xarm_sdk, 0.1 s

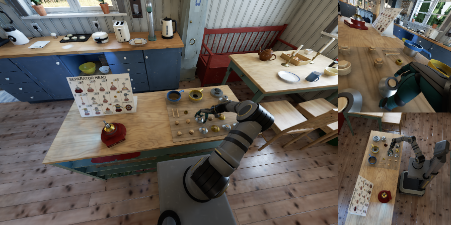R 456 -150 27, -24 35 -91, 80 59 1, 44, tips 12 0 104, 12 78 105, 5 36 62. Base. Head -8 52. Camera 14 147 725, 61 -9 -79, -15 -99 0
arm.set_servo_cartesian([455.8, -150.4, 27.2, 179.4, -25.1, 126.7])
arm.set_gripper_position(465)
arm.move_thumb(12.5, 0.5, 104.1)
arm.move_index(12.0, 77.8, 105.1)
arm.move_middle(5.1, 36.5, 62.3)
base.move(0.0, 0.0, 0.0)
head.move(-8.5, 52.0)

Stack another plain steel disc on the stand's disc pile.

arm.set_servo_cartesian([455.8, -150.6, 25.6, 179.4, -25.0, 126.7])
arm.set_gripper_position(441)
arm.move_thumb(12.4, 3.5, 104.1)
arm.move_index(12.1, 75.4, 105.1)
arm.move_middle(5.2, 36.6, 61.5)
